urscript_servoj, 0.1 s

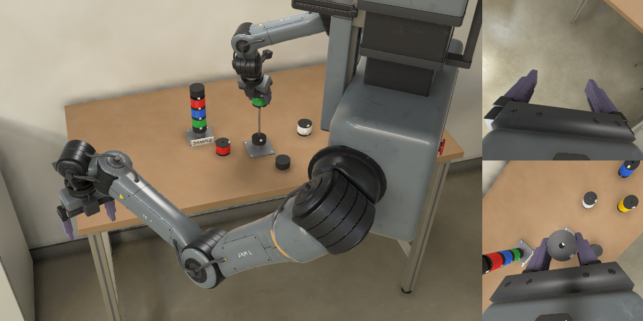R joints 68 59 -93 67 -70 -29 11, 476 -608 1036, -1 -47 -88, -100 3 -1, 49. L joints 38 -4 -17 72 32 -108 132, 619 139 1134, 6 -5 -100, -56 -83 0, 94. Torso joints 654. Base. Camera -82 923 2198, 28 -70 -66, -93 -37 -1
servoj([1.1833, 1.0271, -1.6254, 1.1646, -1.2201, -0.5139, 0.1900]) # right
rq_move(123) # right
servoj([0.6644, -0.0660, -0.3016, 1.2583, 0.5533, -1.8826, 2.3026]) # left
rq_move(0) # left
set_torso([0.654])
set_base([0.000, 0.000, 0.0000])

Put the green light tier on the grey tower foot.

servoj([1.1746, 1.0209, -1.6274, 1.1548, -1.2068, -0.5129, 0.1852]) # right
rq_move(150) # right
set_base([0.000, 0.000, 0.0002])
